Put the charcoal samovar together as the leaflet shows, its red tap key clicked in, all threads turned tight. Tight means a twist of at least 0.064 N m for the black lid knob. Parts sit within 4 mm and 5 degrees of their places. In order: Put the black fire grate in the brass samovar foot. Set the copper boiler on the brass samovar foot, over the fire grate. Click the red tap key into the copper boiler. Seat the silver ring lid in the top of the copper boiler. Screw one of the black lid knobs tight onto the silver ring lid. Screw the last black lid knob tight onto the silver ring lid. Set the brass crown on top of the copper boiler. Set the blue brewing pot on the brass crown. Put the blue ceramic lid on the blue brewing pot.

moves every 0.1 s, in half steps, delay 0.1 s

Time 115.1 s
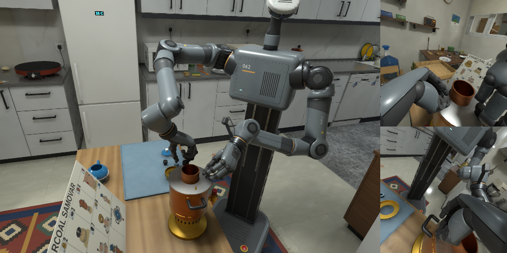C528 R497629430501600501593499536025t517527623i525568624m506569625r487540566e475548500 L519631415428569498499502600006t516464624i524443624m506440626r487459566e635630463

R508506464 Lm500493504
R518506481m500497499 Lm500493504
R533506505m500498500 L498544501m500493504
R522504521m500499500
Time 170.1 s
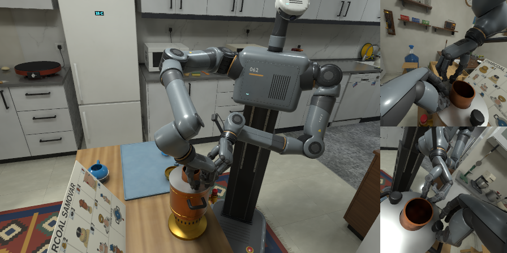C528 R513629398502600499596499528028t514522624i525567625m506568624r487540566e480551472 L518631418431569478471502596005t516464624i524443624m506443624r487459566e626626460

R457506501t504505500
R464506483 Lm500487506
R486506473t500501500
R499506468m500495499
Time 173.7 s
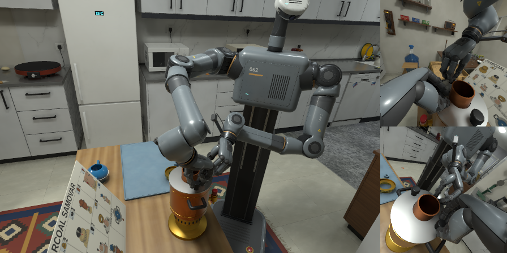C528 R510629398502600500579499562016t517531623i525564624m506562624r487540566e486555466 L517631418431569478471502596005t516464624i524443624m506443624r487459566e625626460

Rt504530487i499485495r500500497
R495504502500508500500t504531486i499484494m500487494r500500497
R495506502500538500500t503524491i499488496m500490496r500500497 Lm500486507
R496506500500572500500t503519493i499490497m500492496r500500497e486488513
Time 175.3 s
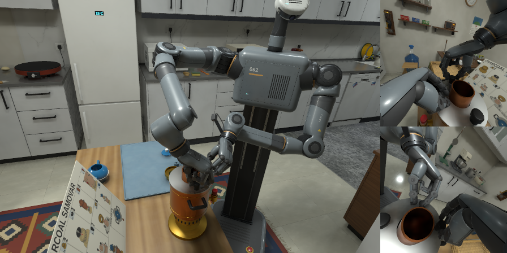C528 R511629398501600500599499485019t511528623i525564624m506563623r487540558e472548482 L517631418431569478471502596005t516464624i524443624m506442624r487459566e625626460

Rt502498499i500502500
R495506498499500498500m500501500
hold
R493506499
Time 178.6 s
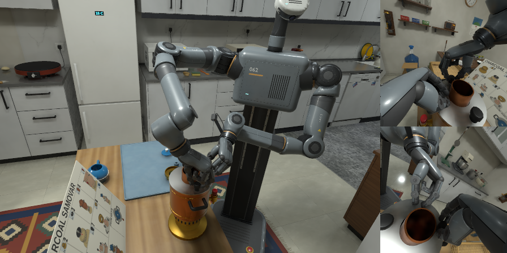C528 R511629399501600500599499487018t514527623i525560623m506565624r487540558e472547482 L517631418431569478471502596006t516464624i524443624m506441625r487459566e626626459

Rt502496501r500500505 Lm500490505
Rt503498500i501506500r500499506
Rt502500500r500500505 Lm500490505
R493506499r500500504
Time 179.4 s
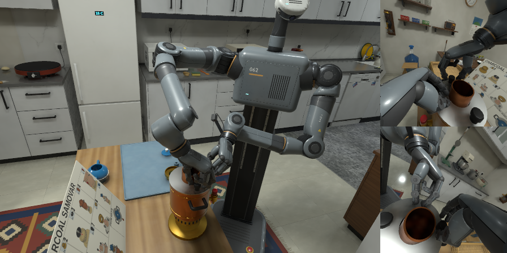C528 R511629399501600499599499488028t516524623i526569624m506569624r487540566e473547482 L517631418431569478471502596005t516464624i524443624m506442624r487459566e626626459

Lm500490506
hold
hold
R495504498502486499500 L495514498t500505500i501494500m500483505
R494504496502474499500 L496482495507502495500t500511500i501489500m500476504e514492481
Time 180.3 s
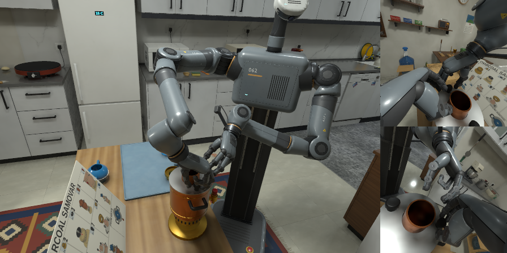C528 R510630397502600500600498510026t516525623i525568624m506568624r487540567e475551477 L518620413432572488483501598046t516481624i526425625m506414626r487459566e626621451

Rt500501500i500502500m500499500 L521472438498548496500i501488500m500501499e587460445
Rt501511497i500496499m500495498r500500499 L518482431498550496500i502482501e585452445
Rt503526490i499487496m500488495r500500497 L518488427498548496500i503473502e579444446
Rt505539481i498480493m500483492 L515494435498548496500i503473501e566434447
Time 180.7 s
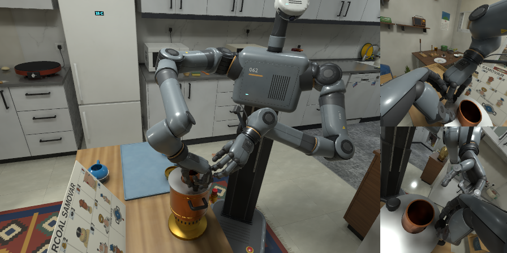C528 R510629396502600501600497509016t517531622i525566624m506562623r487540566e477551476 L524615402433574513519500598050t516491624i526432623m506417624r487459566e640614440

R506504513496498502500t504533485i499482494m500487494r500500497 L519494428498546496500i503466500m500498500
R504504509495500504500r500500497 L514498437501548497500i502479499
R494504507497504503500t505528488i499484495m500488495r500500497 L520498435498548496500i500503500
R492506506499506503500t504523491i499487496m500491496r500500497 L521502434498548496500i499511501
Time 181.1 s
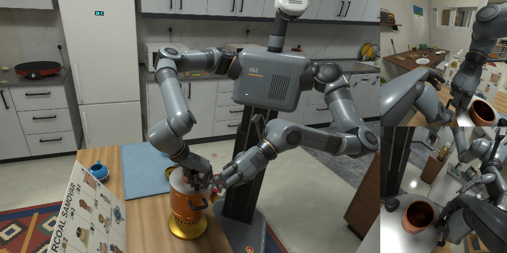C528 R510629397502600501600498509013t516533622i525565624m506561623r487540563e476551477 L527613389442575532548501588066t516491624i528402623m506414624r487459566e648600429

Rt503516494i499490497m500494497r500500497 L522504431498546496500i499511501
R495506504500502500500t502510497i500494498m500496498 L520506435499542498500
Rt501503499i500498499m500499499r500500501 L515508450499530498500
Rt500499500i500500501m500500501 L510510467499518498500
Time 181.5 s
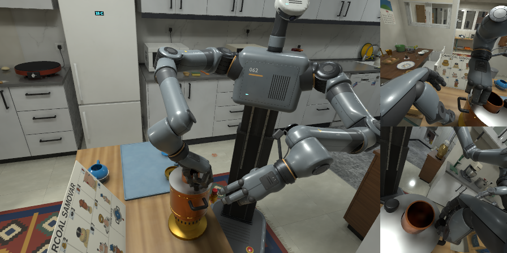C528 R510629397502600500600498506014t516533622i525566624m506562623r487540559e475550478 L533614373458576549576501565061t516491624i527414625m506414624r487459566e644587421

Ri500501500m500501500 L505508487499508498500
Rt500498500i500501500m500502500
Rt500498500i500502499m500503500
Rt500497500i500503500m500504500
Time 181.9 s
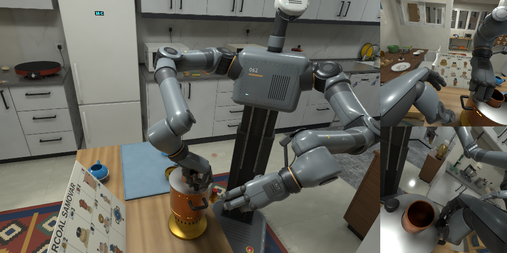C528 R510629397502600500600498506017t516531622i525568624m506563623r487540561e475550478 L535614370461576551580501560061t516491624i527414625m506414624r487459566e640585420

hold
Ri500501500m500501500
R500500504t501497501m500501501r500500503
R503498507t501496501i500498500m500501501r500500504 L501500506
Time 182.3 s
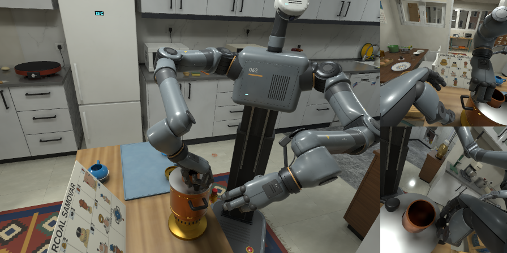C528 R510630397502600501600498505023t516529622i526570624m506567623r487540561e475551478 L534615370461577551580500560061t516491624i527414625m506414624r487459566e640585420

R503498507m500502501r500500505 L501500508
R501498506i500499501
hold
R498502505
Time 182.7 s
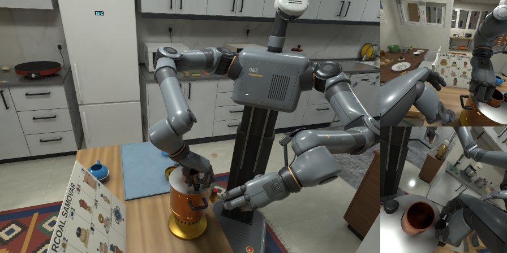C528 R510629397502600500600498505027t517525623i526569625m506569624r487540566e475550478 L535615371461577551580500560061t516491624i527414625m506414624r487459566e641585420

hold
Re522518471
Re516534478
Rr500500501e513550484
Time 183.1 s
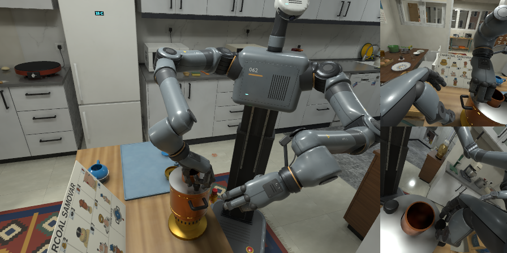C528 R510629397502600500600498505027t517525623i526569625m506569624r487540566e475551478 L535615370461577551580500560061t516491624i527414625m506414624r487459566e641585420

R499504507e513560484 Le496502500
Re516564482
Re521562478
R502502504e526562475
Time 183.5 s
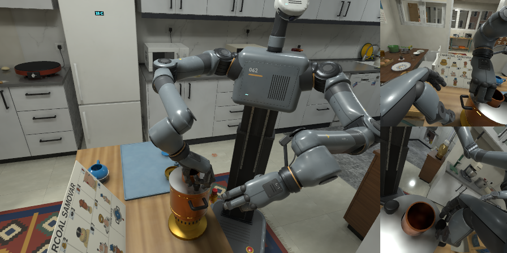C528 R510629397501600500600499506027t517525623i526569625m506569624r487540567e472562482 L535615371461577551580500560061t516491624i527415625m506414624r487459566e641586420

Re530562474
Re535564474
Re540564472
R501502506e545562467
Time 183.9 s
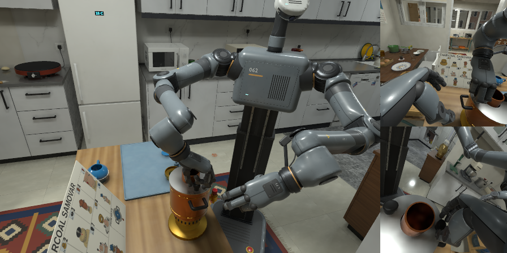C528 R510629397501600500600499506027t517525623i526569625m506569624r487540567e473574484 L535615370461577551580500560061t516491624i527415625m506414624r487459566e641586421

Re550560465
R502502504e556554463
Re555544461
R500502504
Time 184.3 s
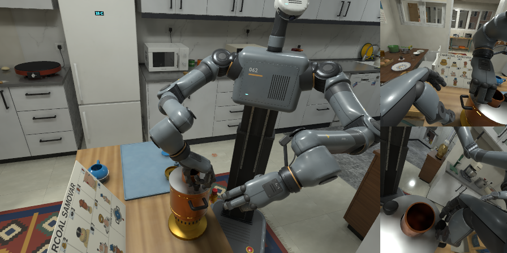C528 R510629397501600500600499505027t517525623i526569625m506569624r487540567e478588484 L535615370461577551580500560061t516491624i527414625m506414624r487459566e641586421

hold
hold
hold
R498470505t500494500i501506499m500506500
R498438510t500488500i501511499m500512500
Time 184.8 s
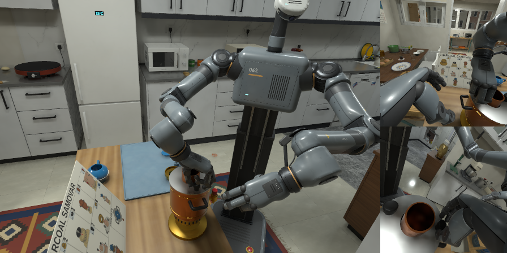C528 R510629397501600500600499505027t517525623i526569625m506569624r487540567e480592484 L535615371461577551580500560061t516491624i527415625m506414624r487459566e641586420

R490426537497504499500t500484500i502516500m500516500
R480436570495508498500t500482500i502518500m500518500
R471458598493510499500t500482500i502518500m500518500
R466482613493510499500t500481500i502517500m500518500
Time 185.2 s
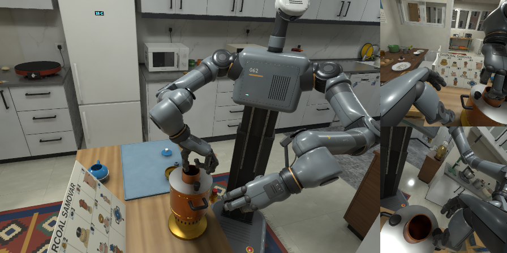C528 R509615404500600498600500503059t517509623i527585625m506585625r487540567e475590490 L535615370461576551580500560061t516491624i527415625m506414624r487459566e641586421

R463504616493512499500t500483499i501513500m500516500
R464520614490512498500i501508499
R467532610490512498500i500504499
R470542611491514500500e504514605
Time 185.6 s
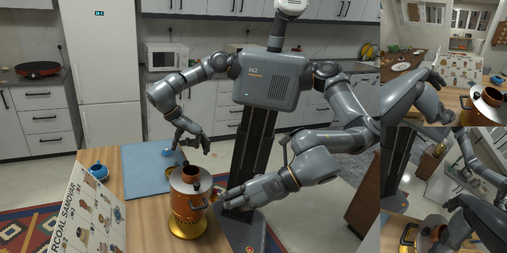C528 R502614427499600491600501495096t517489622i529604624m506606625r487540567e467592517 L534615371461577551580500560061t516491624i527415625m506414624r487459566e641586420

R471552609491514500500e517516604
R471562604489514500500e529516601
R473570597489514500500e538516592
R477578593491512500500e546518585
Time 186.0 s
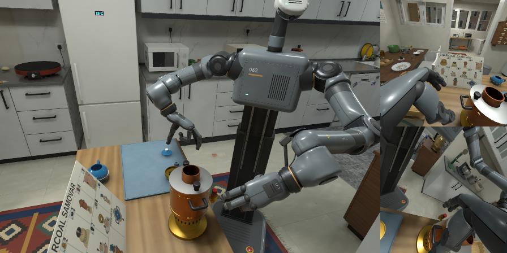C528 R496624449497598483599501485096t517487622i529606623m506607625r487540567e471594548 L535615370461577551580500560061t516491624i527415625m506414624r487459566e641586421

R482584584492512501500e547514573
R483590575492512501500
R484596568490512502500
R485600561492510501500
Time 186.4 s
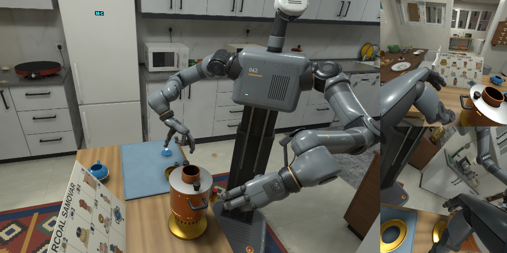C528 R492641466494597476597500475096t517487622i529606623m506607625r487540567e486597571 L535615371461577551580500560061t516491624i527415625m506414624r487459566e641586420

R489602550492508501500
R490602542492508501500
R494592531495508502500
R495578524496506502500
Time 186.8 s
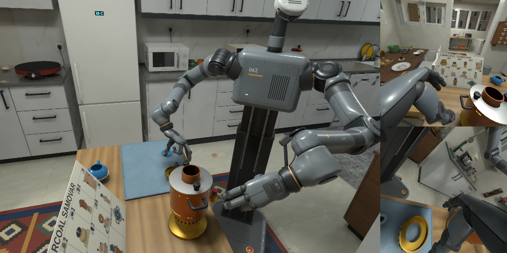C528 R489662476491595470595498468096t517487622i529606623m506607625r487540567e497599580 L535615371461577551580500560061t516491624i527415625m506414624r487459566e641586420

R496558517
R497542512
R497524508
hold
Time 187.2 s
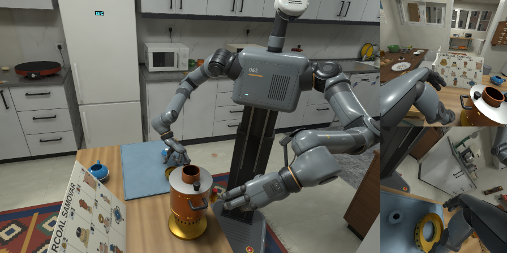C528 R489675480490594468594498465096t517487622i529606623m506607625r487540567e500602580 L535615370461577551580500560061t516491624i527415625m506414624r487459566e641586420

hold
hold
hold
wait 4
R493510499
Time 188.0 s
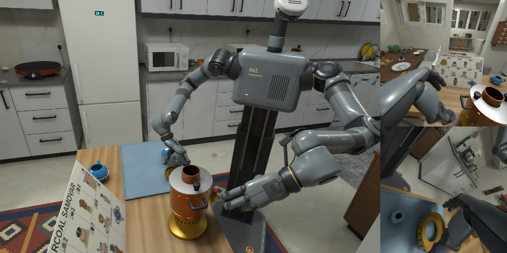C528 R489675480490594468594499465096t517487622i529606623m506607625r487540567e500602580 L535615370461577551580500560061t516491624i527414625m506414624r487459566e641586421

R489520496498500501500
R489532496
R491538495499500503500
R493534499
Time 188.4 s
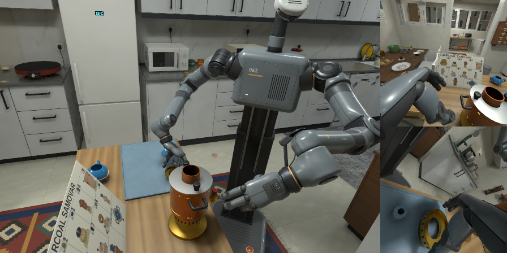C528 R488679479489594468594499465096t517487622i529606623m506607625r487540567e500604578 L535615370461577551580500560061t516491624i527415625m506414624r487459566e641586421

R496526502
R499514503 L500500504
hold
hold
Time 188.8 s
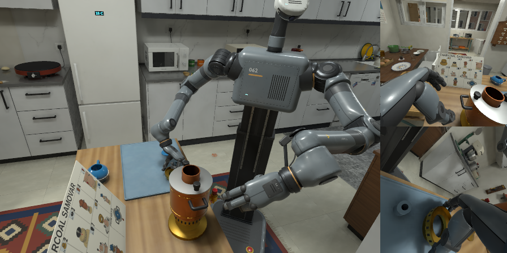C528 R487684478488594467594500465096t517487622i529606623m506607625r487540567e500606576 L535615370461577551580500560061t516491624i527415625m506414624r487459566e641586420

Rt500510502i500498501m500497500
Rt500512502i500496501m500495500
Ri500496501m500495500
Rt500501501i500497501m500495500
Ri500502500m500495500
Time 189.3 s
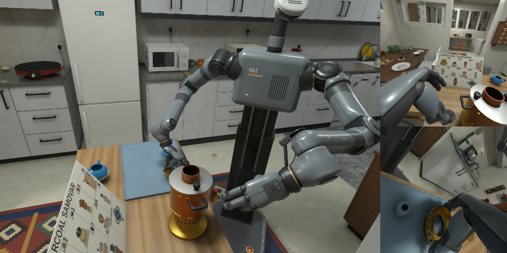C528 R487684478488594467594500465091t517494623i529602625m506603625r487540567e500606576 L535615370461577551580500560061t516491624i527415625m506414624r487459566e641586420

Rm500495500
Rt501501500m500495500
Ri500501500m500499500
Rt500507502i500498501m500498500r500500499
Rt500514503i500495502m500495501r500500497
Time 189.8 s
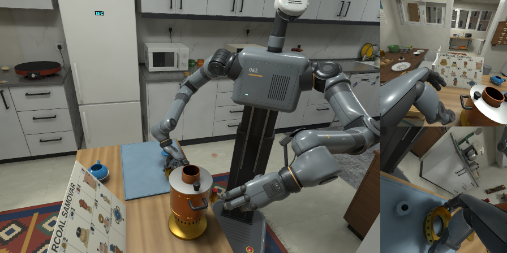C528 R487684478488594467594500465091t517493623i529603625m506598624r487540567e500606576 L535615370461577551580500560061t516491624i527415625m506414624r487459566e641586420

Rt500518503i500492502m500492500
Rm500491500r500500497
Rm500490500r500500497
Rr500500497
Rr500500497
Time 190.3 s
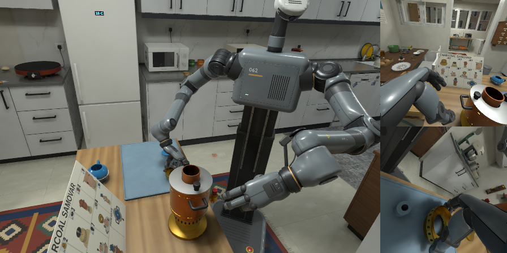C528 R487684478488594467594500465086t516496624i528600625m506598625r487540563e500606576 L535615370461577551580500560061t516491624i527415625m506414624r487459566e641586420

Rr500500497
hold
R497506503r500501497
hold
hold
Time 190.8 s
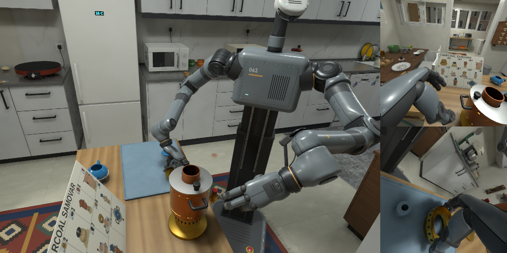C528 R487684478488594467594500465086t516496624i528600625m506598625r487540559e500606576 L535615370461577551580500560061t516491624i527415625m506414624r487459566e641586420

R495476504r500501499
R495442502
R497414497
R499398494
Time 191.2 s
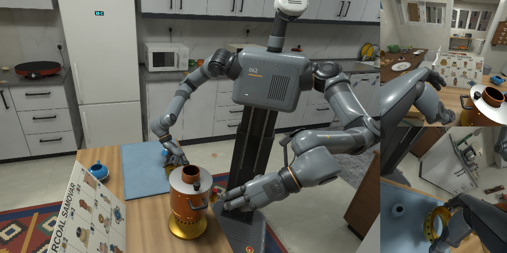C528 R487678478488594467594500465086t516496624i528600625m506598625r487542557e499603578 L535615370461577551580500560061t516491624i527415625m506414624r487459566e641586420

R500392489
R501396482499500498500
R501398473
R505400465
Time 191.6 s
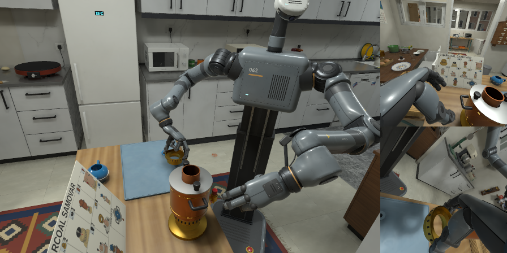C528 R488655475488594467594500465086t516496624i528600625m506598625r487542557e497597581 L535615370461577551580500560061t516491624i527415625m506414624r487459566e641586420

R508402457
R509406450
R512412442
R515418435
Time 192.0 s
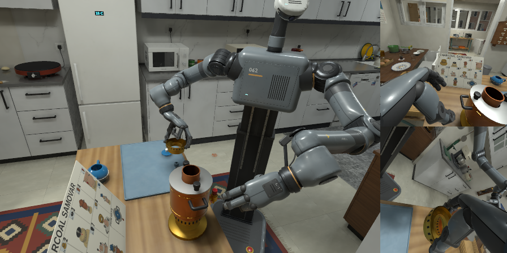C528 R490631464488594468594500465086t516496624i528600625m506598625r487542557e490596576 L535615371461577551580500560061t516491624i527415625m506414624r487459566e641586420

R515424428
R517432423497500499500
R520440415
R523448412t500514502i500496501r500501499
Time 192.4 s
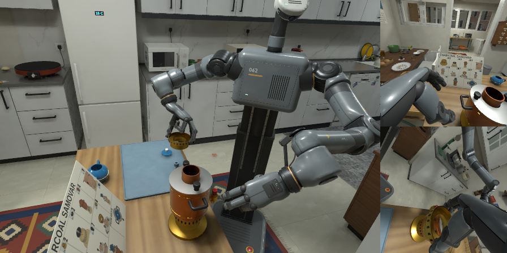C528 R494615447488594468594500465086t516496624i528600625m506598625r487542557e477595560 L535615370461577551580500560061t516491624i527415625m506414624r487459566e641586420

R523460407
R523472403
R525486402
R524504409
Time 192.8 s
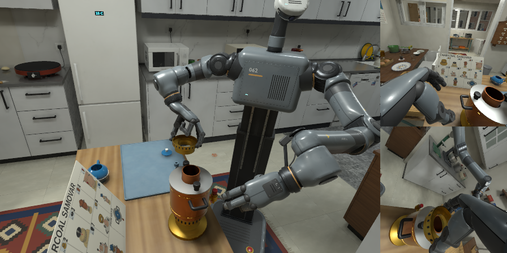C528 R499607429488594468594500465086t516496624i528600625m506598625r486543556e466589538 L535615370461577551580500560061t516491624i527415625m506414624r487459566e641586420

R519524428498498501500
R515538450
R507542475
R500538496
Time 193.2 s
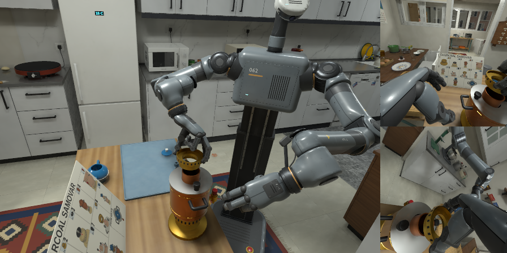C528 R504612411488594468594500466086t516496624i528600625m506598625r486543556e465590521 L535615370461577551580500560061t516491624i527415625m506414624r487459566e641586420

R498524505
hold
hold
hold
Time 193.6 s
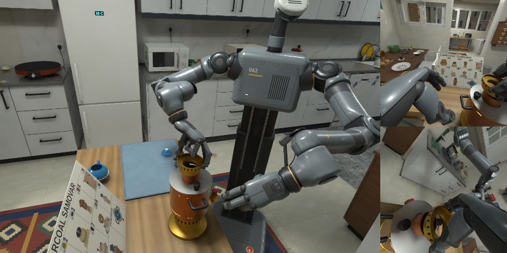C528 R504615410488594467594500466086t516496624i528600625m506598625r486543556e466592520 L535615371461577551580500560061t516491624i527415625m506414624r487459566e641586420

hold
hold
hold
R494500507
hold
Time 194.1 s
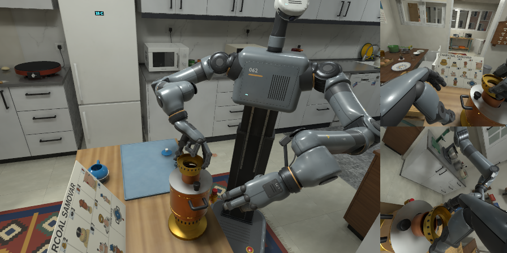C528 R504615410488594467594500466086t516496624i528600625m506598625r486543556e466592520 L535615370461577551580500560061t516491624i527415625m506414624r487459566e641586420

hold
hold
R500504509501500497500
R501508513505500496500
R502514514507500495500t499513502i501496501m500489500
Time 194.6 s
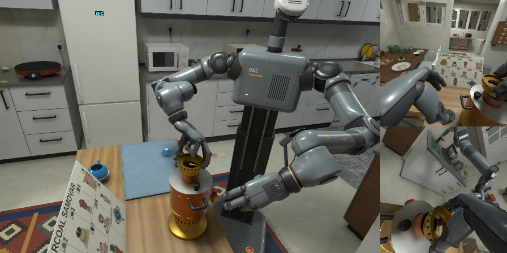C528 R504616411489594468594499466086t516496624i528600625m506598625r486543556e466592521 L535615370461577551580500560061t516491624i527415625m506414624r487459566e641586420

R502518514505500496500
R498522512
R497524508502500499500
R496520506
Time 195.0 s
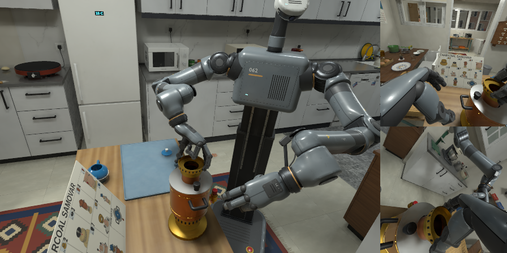C528 R505620413491595471594498466086t515496624i528600625m506598625r486543556e467593521 L535615370461577551580500560061t516491624i527414625m506414624r487459566e641586420

R496514506
R496508506
hold
hold
Rt500507501i500498500m500495500
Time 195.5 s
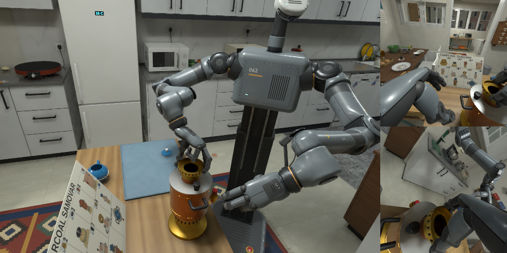C528 R505622413491595472594499466086t515496624i528600625m506598625r486543556e467593522 L535615370461577551580500560061t516491624i527415625m506414624r487459566e641586420

Rt501500500i500499500m500499500
Rt500499500i500501500m500501500
Rt500499500i500502500m500502500
Rt500499499i500502499m500502500
Rt500498499i500502499m500503500
Rt501495499i500503499m500506500r500499504
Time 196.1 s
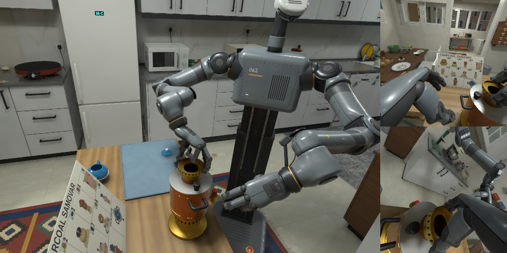C528 R505622413491595472594499466091t515493624i529602625m506600625r486543556e467593522 L535615370461577551580500560061t516491624i527415625m506414624r487459566e641586420

R495504504t501494498i501505498m500506500r500497506
R495504504t501496499i501506498r500497507
Ri500504499r500499506
Rt501499500r500500505
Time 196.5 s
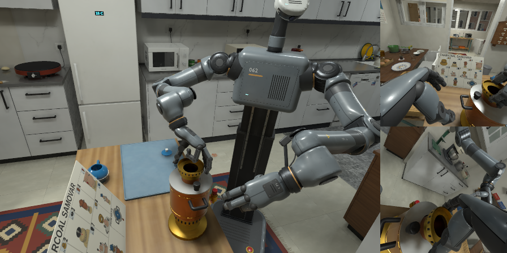C528 R505622413491595472594499466096t516488622i529604624m506607625r487540561e467593522 L535615370461577551580500560061t516491624i527414625m506414624r487459566e641586420

hold
hold
hold
hold
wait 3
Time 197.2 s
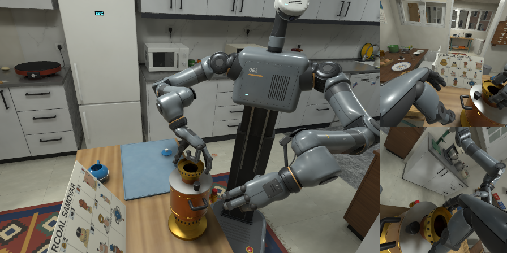C528 R505622413491595472594499466096t517487622i529607623m506607625r487540566e467593522 L535615370461577551580500560061t516491624i527415625m506414624r487459566e641586420

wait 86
R495466504
R489434509499504498500
R457438527498518495500
R422464547497534488500
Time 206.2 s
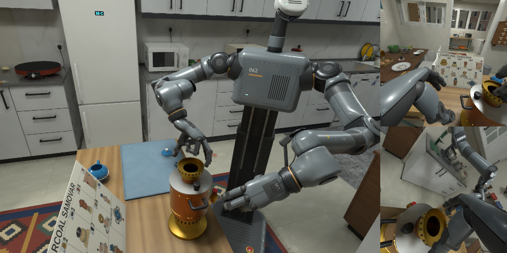C528 R504615413491595472594499465096t517487622i529607623m506607625r487540566e466591521 L535615370461577551580500560061t516491624i527415625m506414624r487459566e641586420

R401494558496542482500e504504555
R394516562496546482500e513516560
R399530559496548482500
R409534553497548484500
